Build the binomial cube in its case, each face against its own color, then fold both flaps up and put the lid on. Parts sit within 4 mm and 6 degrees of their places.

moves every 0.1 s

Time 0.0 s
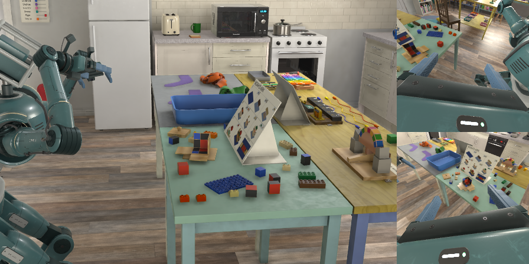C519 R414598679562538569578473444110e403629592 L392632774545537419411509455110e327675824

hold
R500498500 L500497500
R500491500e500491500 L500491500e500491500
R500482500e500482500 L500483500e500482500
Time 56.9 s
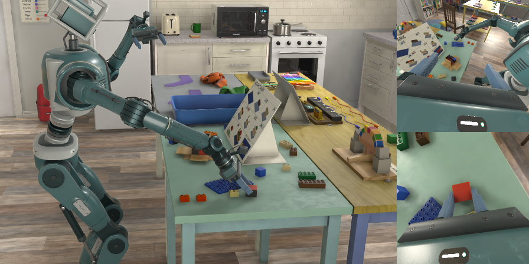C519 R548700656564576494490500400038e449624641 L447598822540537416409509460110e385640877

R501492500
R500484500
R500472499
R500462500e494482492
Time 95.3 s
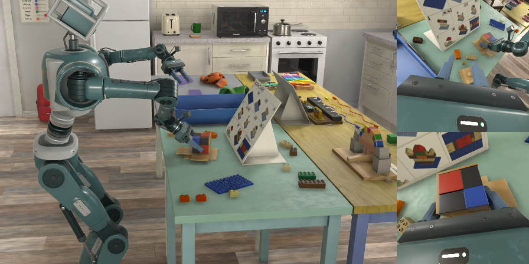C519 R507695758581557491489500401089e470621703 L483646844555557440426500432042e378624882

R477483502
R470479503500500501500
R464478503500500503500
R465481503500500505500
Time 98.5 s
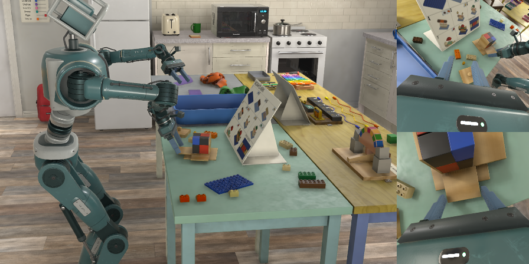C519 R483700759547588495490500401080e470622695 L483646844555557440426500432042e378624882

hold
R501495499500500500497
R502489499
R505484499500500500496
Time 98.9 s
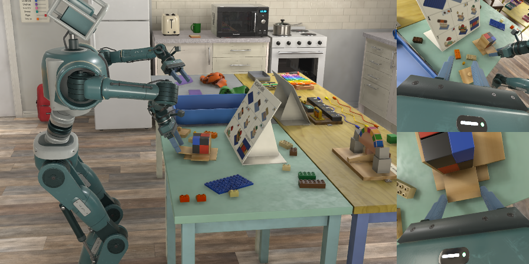C519 R483698759547588495490500401079e470620695 L483646844555557440426500432042e378624882

R506483499500500500508
R509483499
R510485500
R512488499
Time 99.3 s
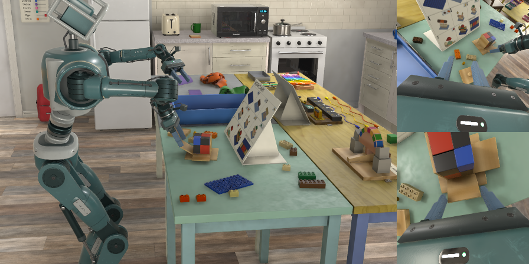C519 R486692759546588495490500401080e471617693 L483646844555557440426500432042e378624882

R511490499
R506495499
R503498500
hold
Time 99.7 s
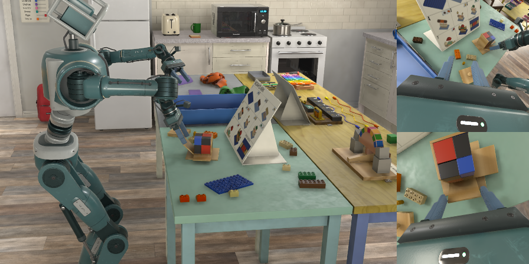C519 R489689758546588495490500401080e471615691 L483646844555557440426500432042e378624882

hold
hold
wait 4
R500501500500500500510
hold
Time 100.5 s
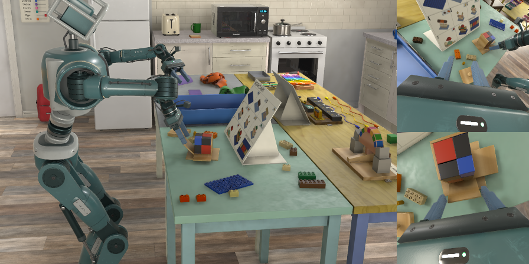C519 R489689758547588495490500401086e471615692 L483646844555557440426500432042e378624882

hold
hold
R498501501
R495502501
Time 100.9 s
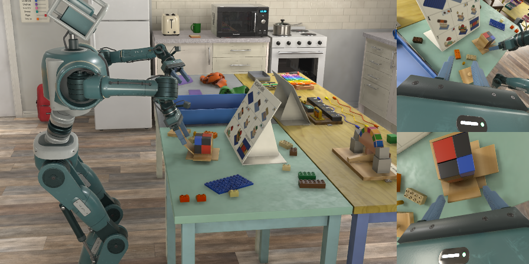C519 R489689759547588495490500401089e471615692 L483646844555557440426500432042e378624882

R492504500
R489506500
R486507500500499500500
R486507501
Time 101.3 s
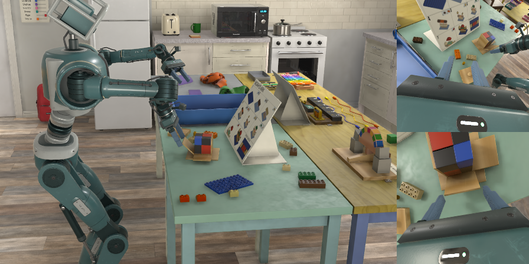C519 R485691759547588495490500400089e471617693 L483646844555557440426500432042e378624882

R488505498
R491503495
R496501490
R501499487
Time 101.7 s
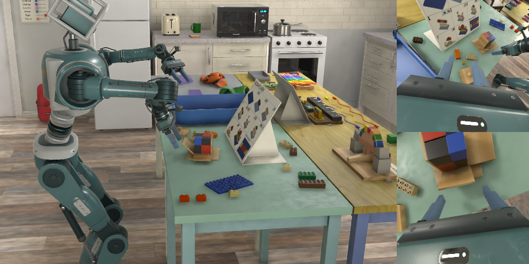C519 R481693756547588495491500400089e471618692 L483646844555557440426500432042e378624882

R508497488
R515494493
R521492497e500490493
R523491498
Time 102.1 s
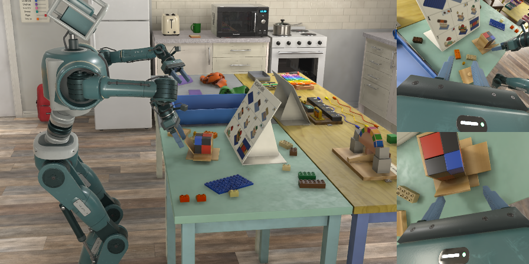C519 R487690753547588496491500400089e470615687 L483646844555557440426500432042e378624882

R520492498
R516495499
R512497500
R510499500
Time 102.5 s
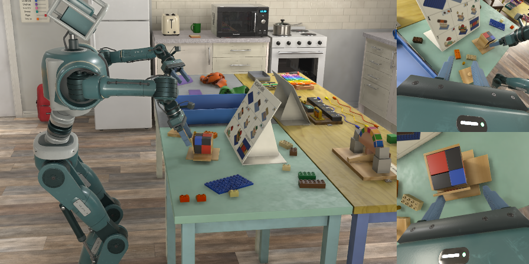C519 R494688753547588495491500400089e470614686 L483646844555557440426500432042e378624882

R507500500
hold
hold
hold
R494496500
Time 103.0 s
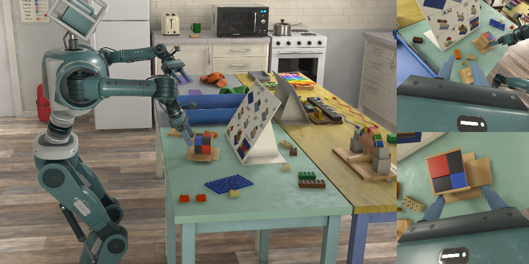C519 R495688753547588495491500400089e470614685 L483646844555557440426500432042e378624882

R489491500500499500500
R488488498501495499500
R490490495502491498500
R497495492502487498500
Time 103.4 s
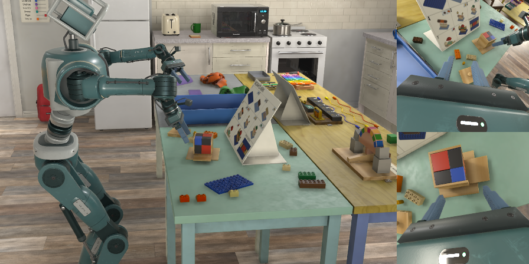C519 R491684752548588500497501400089e470612682 L483646844555557439426500432042e378624882

R504501490502483498500
R508503489502482497500e493497471
R508503489503482497500e492496472
R508503490503482497500e490499470
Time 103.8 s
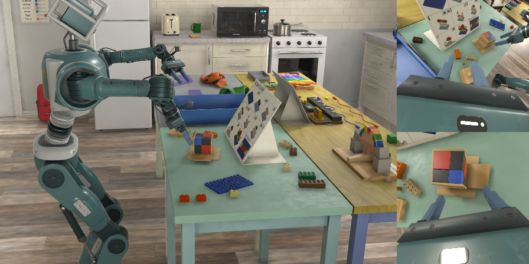C519 R493685748550586515522504403089e467610670 L483646844555557439426500432042e378624882

R508504489503482497500e489501471 Le501500500
R507505489502482497500
R508501490503482497500
R507504489503482497500
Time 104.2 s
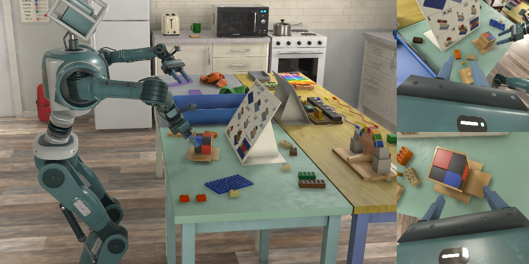C519 R496687743547583530547506412089e462611659 L483646844555557440426500432042e378624882

R508503488503482497500
R507504488502482497500
R506503489502482497500
R506503489502482497500e490499486
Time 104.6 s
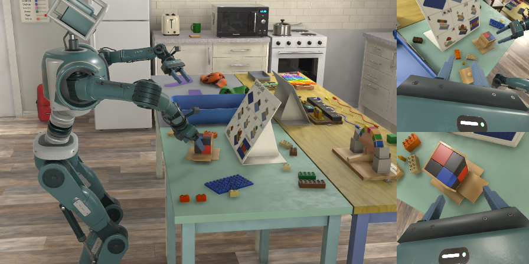C519 R499688738541580545568506427089e457610650 L483646844555557440426500432042e378624882

R506504489503482498500e491498487
R506504489503482498500e493499491
R506502490502483497500e494497492
R506503489502484497500e494504492
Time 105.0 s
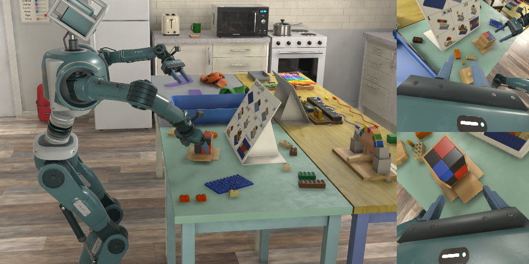C519 R501690734530577557585506447089e454610646 L483646844555557440426500432042e378624882

R506502491502485497500e493512490
R505504491502485497500e492522489 L500500500
R505503489502483497500e489527488
R505502488503482497500
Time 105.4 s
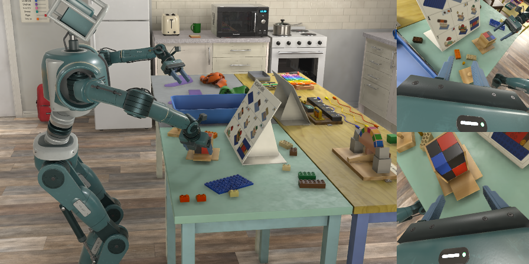C519 R504691729520574564594503467089e451617642 L483646844555557440426500432042e378624882

R505502489503483497500
R504503491502486497500
R503502494502489497500
R501501496502493498500
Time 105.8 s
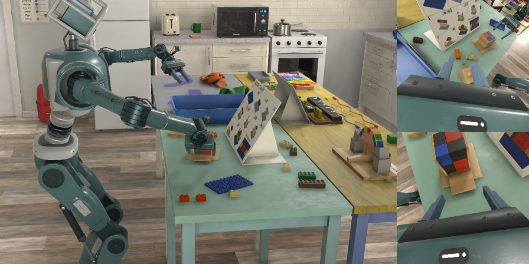C519 R505692725509571570599500487089e449624641 L483646844555557440426500432042e378624882

hold
R500500499500499500500
hold
hold
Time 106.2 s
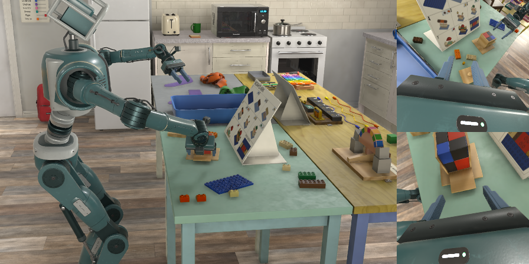C519 R505692724507570571599500490089e449625641 L483646844555557440426500432042e378624882

hold
R501506506499500500503
R501513512
R500519517
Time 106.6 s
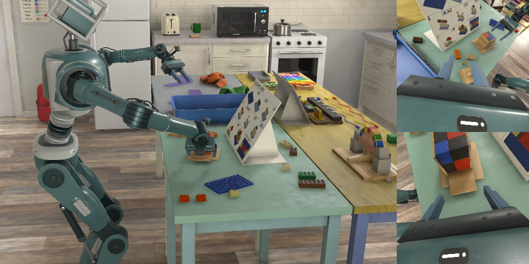C519 R506695728507571570599500490092e451625643 L483646844555557440426500432042e378624882

R501521518
R501519516
R501513512
R500507507
